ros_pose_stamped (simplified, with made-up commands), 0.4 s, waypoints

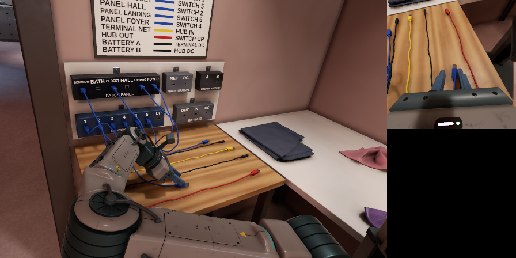R 344 -328 33, -64 -31 -70, -42 91 -1, 30. Base. Camera 303 333 555, 2 -89 -45, -99 -8 11
pose: {position: {x: 0.3436, y: -0.3280, z: 0.0328}, orientation: {x: 0.196, y: -0.901, z: 0.089, w: 0.375}}
gripper: {position: 0.0303}
base: {forward: 0.0000, left: 0.0000, turn_left: 0.000}

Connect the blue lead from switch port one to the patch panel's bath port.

pose: {position: {x: 0.3421, y: -0.3382, z: 0.0319}, orientation: {x: 0.152, y: -0.910, z: 0.070, w: 0.379}}
